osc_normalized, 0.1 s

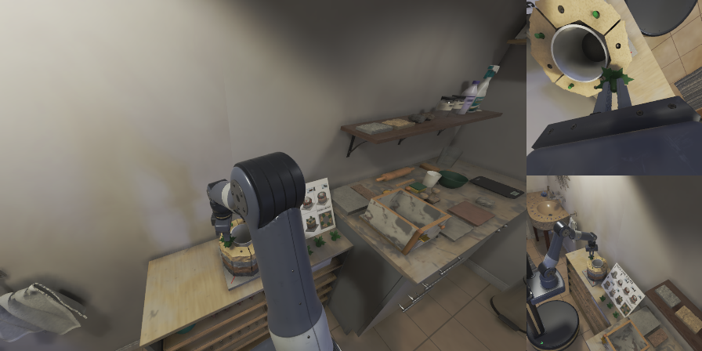R 500 62 248, 1 0 -100, -93 37 -1, 12. Base. Camera 23 118 829, 77 -34 -54, -40 -92 0

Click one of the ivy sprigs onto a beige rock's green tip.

[0.001, 0.000, -0.015, 0.000, 0.000, 0.000, 1.00, 0.000, 0.000, 0.000]
